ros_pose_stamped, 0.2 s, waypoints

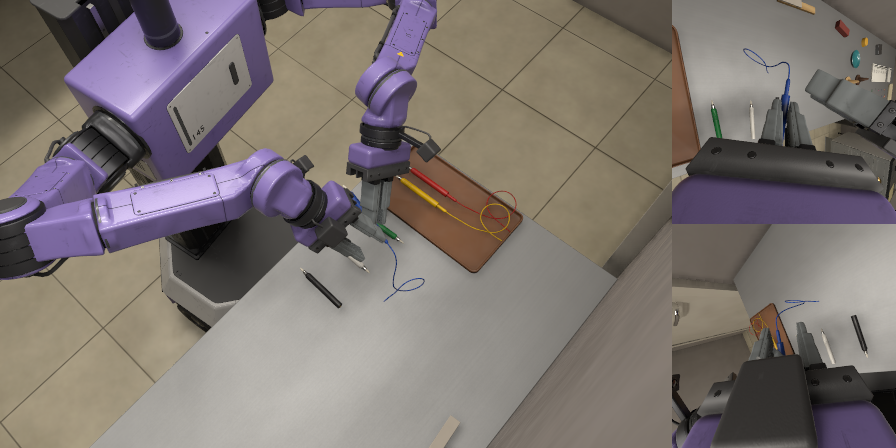R 545 -106 212, 56 29 -77, -34 -77 -54, 36. L 524 -53 194, 28 -60 -75, -33 -80 51, 11. Camera 793 -459 1120, -30 35 -89, 82 57 -6
right_pose: {position: {x: 0.5451, y: -0.1064, z: 0.2119}, orientation: {x: -0.908, y: 0.250, z: -0.248, w: 0.228}}
right_gripper: {position: 0.0357}
left_pose: {position: {x: 0.5238, y: -0.0527, z: 0.1937}, orientation: {x: 0.928, y: -0.117, z: 0.190, w: 0.297}}
left_gripper: {position: 0.0107}

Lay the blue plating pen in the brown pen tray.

right_pose: {position: {x: 0.5350, y: -0.1343, z: 0.2298}, orientation: {x: -0.908, y: 0.250, z: -0.248, w: 0.227}}
left_pose: {position: {x: 0.5367, y: -0.0207, z: 0.1932}, orientation: {x: 0.945, y: -0.106, z: 0.207, w: 0.230}}
left_gripper: {position: 0.0000}
